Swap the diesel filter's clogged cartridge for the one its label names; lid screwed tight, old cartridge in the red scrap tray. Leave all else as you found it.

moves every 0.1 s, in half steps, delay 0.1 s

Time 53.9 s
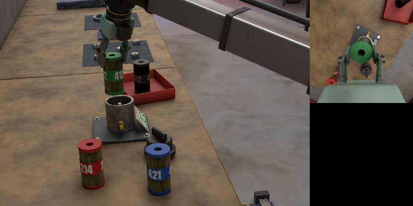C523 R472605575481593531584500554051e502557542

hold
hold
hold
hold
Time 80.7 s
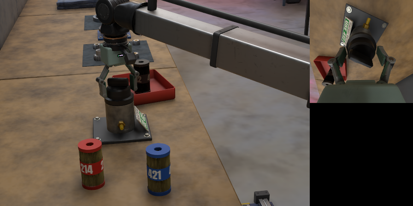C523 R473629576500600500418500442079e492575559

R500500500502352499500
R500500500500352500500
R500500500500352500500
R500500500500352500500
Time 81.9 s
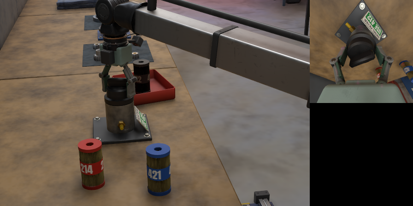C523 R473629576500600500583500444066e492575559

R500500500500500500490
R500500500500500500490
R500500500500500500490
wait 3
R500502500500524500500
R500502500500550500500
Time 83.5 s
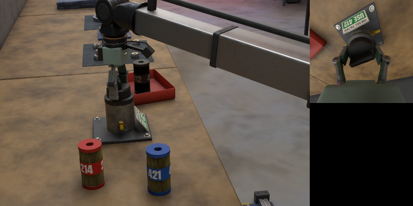C523 R473629576500600500463500407066e492575559

R500502500500656500500
R500502500500656500500
R500502500500656500500
R500502500500656500500
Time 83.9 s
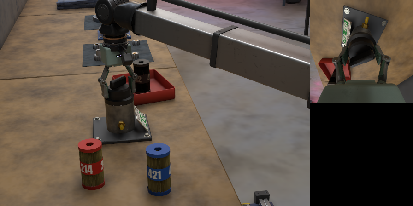C523 R473629576500600500405500469066e492575559

R500502500500656500500
R500502500500654500500
R500502500500642500500
R500502500500628500500
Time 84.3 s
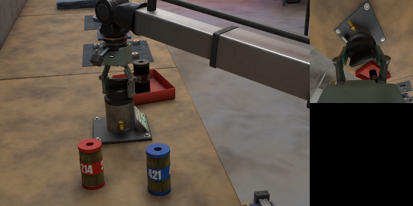C523 R473629576500600500415500552066e492575559

R500502500500608500500
R500502500500590500500
R500502500500570500500
R500502500500556500500
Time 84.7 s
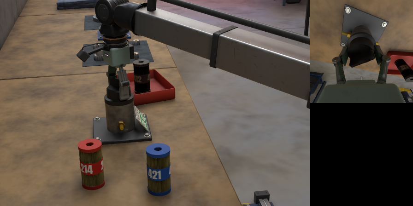C523 R473629576500600500459500591066e492575559

R500502500500544500500
R500500500500538500500
R500500500500532500500
R500500500500530500500
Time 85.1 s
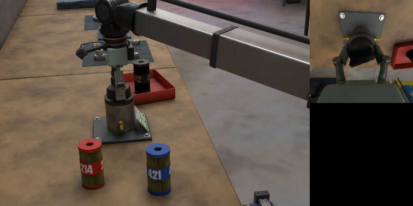C523 R473629576500600500483500598066e492575559

R500500500500524500500
R500500500500520500500
R500500500500514500500
R500500500500512500500
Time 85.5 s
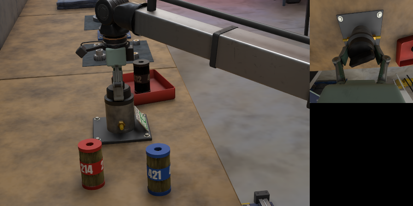C523 R473629576500600500494500600066e492575559

R500500500500512500500
R500500500500512500500
R500500500500512500500
R500500500500512500500
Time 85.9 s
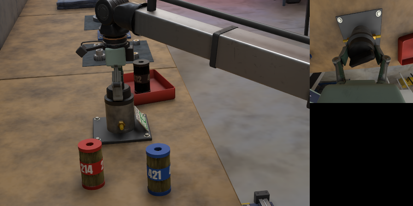C523 R473629576500600500499500600066e492575559

R500500500500512500500
R500500500500514500500
R500500500500514500500
R500500500500514500500
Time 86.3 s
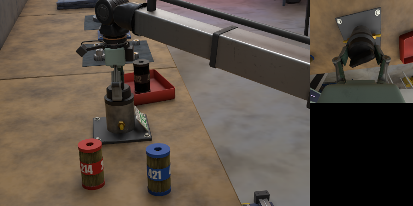C523 R473629576500600500505500600066e492575559

R502500499500512500500
R502500499500512500500
R503500500500512500500
R503500500500512500500
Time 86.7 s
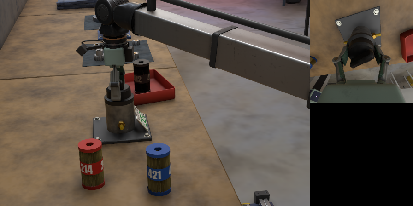C523 R473629576500600500510500600065e492575559

R502500499500514500500
R500500500500498500500
hold
hold
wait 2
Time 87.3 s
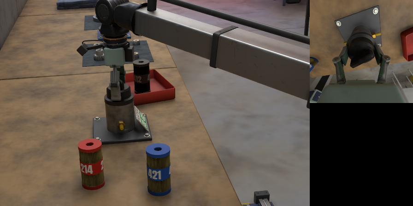C523 R473629576500600500512500599065e492575559

R500500500500496500531
hold
hold
hold
hold
